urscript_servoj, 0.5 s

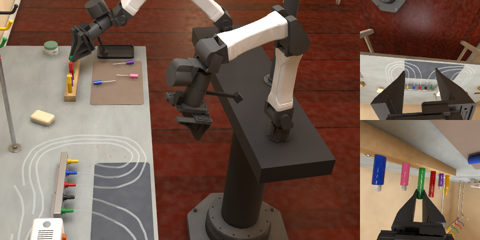R joints -1 46 91 -23 62 -13, 672 -242 84, 81 45 -37, -49 87 -1, 14. L joints -11 2 101 61 88 -6, 361 360 198, 28 2 -96, -8 100 0, 75. Camera 713 1489 1163, -21 -76 -62, -97 22 5
servoj([-0.0219, 0.8110, 1.5899, -0.3946, 1.0813, -0.2247]) # right
rq_move(206) # right
servoj([-0.1988, 0.0348, 1.7646, 1.0613, 1.5378, -0.1111]) # left
rq_move(0) # left

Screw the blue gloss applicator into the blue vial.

servoj([0.0389, 0.7800, 1.6651, -0.4832, 1.3307, -0.1069]) # right
rq_move(218) # right
